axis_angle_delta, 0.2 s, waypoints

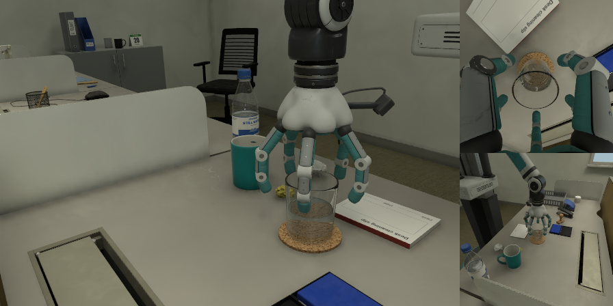R 83 586 94, 0 1 -100, 0 100 1, 118, tips 0 -67 147, 63 -20 147, 39 54 147, -39 54 147, -63 -20 147. Camera -278 986 339, 77 -54 -34, -58 -81 -4

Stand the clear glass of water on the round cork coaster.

position: 0.0 -0.1 3.6; rotation: -0.99 0.17 -0.03 0.2; gripper: 11.9; thumb: 0.0 0.0 0.0; index: 0.0 0.0 0.0; middle: 0.0 0.1 0.0; ring: 0.0 0.0 0.0; little: -0.1 0.0 0.0
